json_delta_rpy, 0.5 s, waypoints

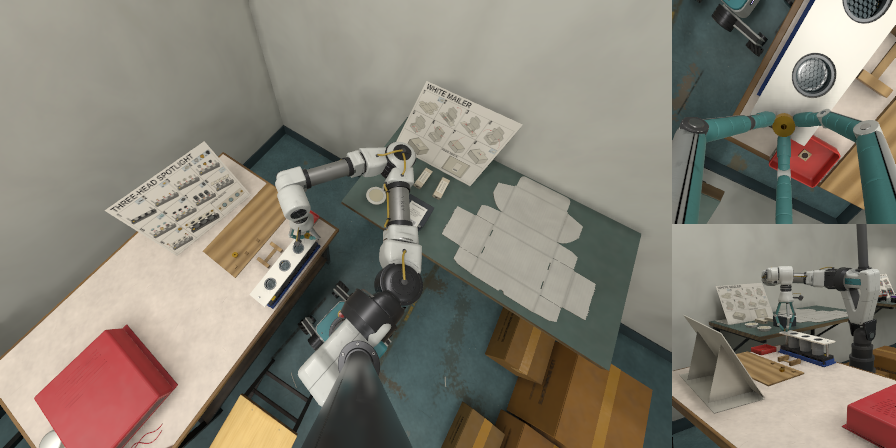R 414 -161 126, 0 0 -100, 98 20 0, 19, tips 0 -17 199, 13 10 199, -13 8 199. Base. Camera 132 -47 987, 25 -25 -93, -70 -71 0

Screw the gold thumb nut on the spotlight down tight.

{"arm": {"position": {"x": -0.4, "y": 0.7, "z": 0.6}, "rotation": {"roll": 0.0, "pitch": -0.3, "yaw": -75.2}, "grip": 0.03, "thumb": {"thumb_x": 0.0, "thumb_y": 17.1, "thumb_z": -6.0}, "index": {"index_x": -20.1, "index_y": -15.0, "index_z": -9.0}, "middle": {"middle_x": 19.9, "middle_y": -11.0, "middle_z": -8.0}}, "base": {"forward": -0.1, "left": 0.2, "turn_left": 0.0}}
